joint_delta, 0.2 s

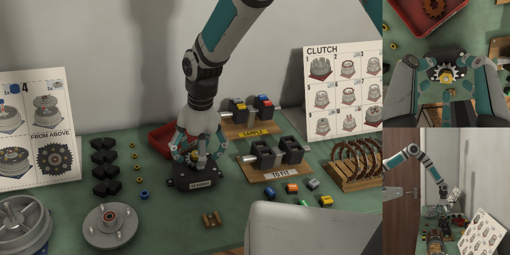R joints -35 47 99 0 35 164, 508 316 100, 0 0 -100, -63 -78 0, 75, tips 0 -46 147, 44 -14 146, 27 37 146, -27 37 146, -43 -15 147. Torso joints 821. Base. Camera -124 272 664, 79 8 -61, 13 -99 4

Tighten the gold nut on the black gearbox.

R500481505500514500499t500500499i500500500m500500500r500500500l500500500 B500500500
